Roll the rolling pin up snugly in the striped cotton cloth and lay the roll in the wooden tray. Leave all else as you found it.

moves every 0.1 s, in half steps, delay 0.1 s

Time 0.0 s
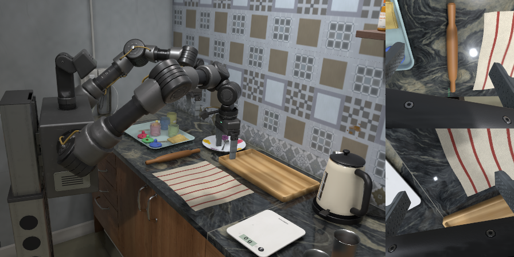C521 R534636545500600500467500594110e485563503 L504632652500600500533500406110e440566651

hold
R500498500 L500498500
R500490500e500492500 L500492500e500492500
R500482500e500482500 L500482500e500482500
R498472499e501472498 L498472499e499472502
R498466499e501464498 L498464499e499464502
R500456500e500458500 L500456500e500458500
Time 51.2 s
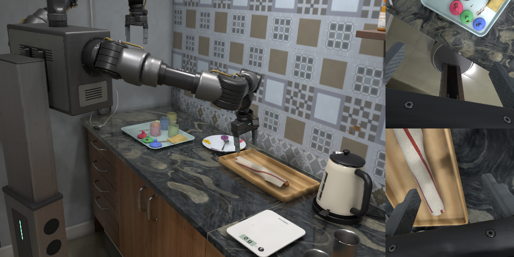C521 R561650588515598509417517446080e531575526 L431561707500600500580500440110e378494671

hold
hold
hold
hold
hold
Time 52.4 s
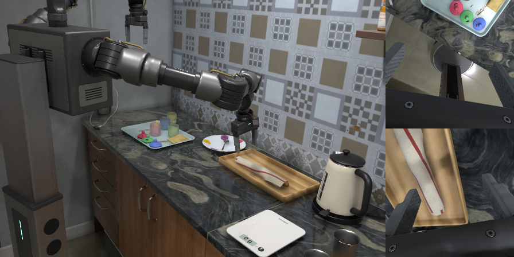C521 R561650588515598509417517446080e531575526 L431561707500600500580500440110e378494671

done
